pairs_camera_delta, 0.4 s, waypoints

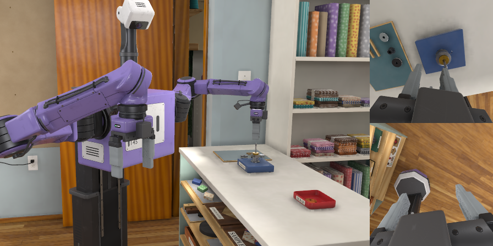R -124 106 984, -1 98 17, -61 13 -79, 94. L 316 57 1825, -1 99 17, -25 16 -95, 39. Base. Camera 506, 1 -99 -17

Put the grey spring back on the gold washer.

R: position x=+0 y=+0 z=+0 | L: position x=+10 y=+4 z=+105 rotation rx=+0.2 ry=-19.5 rz=-3.5 grip=-3 | base forward=+0 left=+0 turn_left=+0.0
